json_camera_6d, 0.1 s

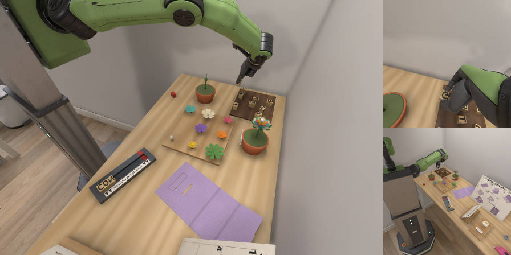R 215 -213 795, -28 57 77, 55 -56 62, 12, tips 16 27 124, 15 64 126, 7 44 65, -10 42 58. Base. Camera 565, -1 -67 -74
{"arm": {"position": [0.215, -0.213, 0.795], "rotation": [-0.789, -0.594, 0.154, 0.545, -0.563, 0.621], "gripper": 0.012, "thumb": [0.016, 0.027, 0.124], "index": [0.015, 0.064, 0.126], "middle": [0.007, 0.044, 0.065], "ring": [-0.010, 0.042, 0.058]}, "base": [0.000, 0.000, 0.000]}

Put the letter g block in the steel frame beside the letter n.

{"arm": {"position": [0.208, -0.232, 0.789], "rotation": [-0.870, -0.485, 0.089, 0.410, -0.609, 0.679], "gripper": 0.000, "thumb": [0.016, 0.033, 0.122], "index": [0.016, 0.058, 0.124], "middle": [0.007, 0.044, 0.065], "ring": [-0.010, 0.041, 0.058]}, "base": [0.000, 0.000, 0.000]}
